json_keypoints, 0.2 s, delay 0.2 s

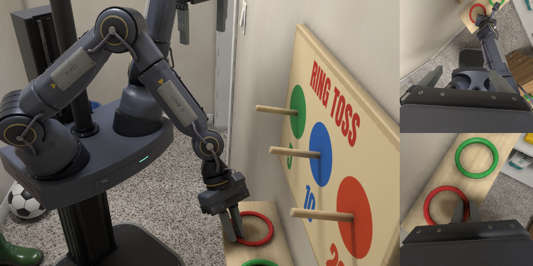R 556 21 879, 50 -9 -86, -18 -98 1, 14. L 356 126 1291, 0 0 -100, 0 -100 0, 110. Camera 910 -487 1553, -57 62 -54, 74 68 0
{"right": {"points": [496.6, 32.2, 982.6, 559.2, 37.6, 878.9, 553.1, 4.0, 879.1]}, "left": {"points": [356.3, 126.3, 1410.9, 356.1, 61.1, 1291.0, 356.1, 191.1, 1290.9]}}

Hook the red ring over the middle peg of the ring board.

{"right": {"points": [494.2, 29.0, 990.1, 556.1, 28.8, 886.8, 552.4, 8.7, 886.7]}, "left": {"points": [356.2, 126.2, 1410.9, 356.1, 61.2, 1290.9, 356.2, 191.2, 1290.9]}}
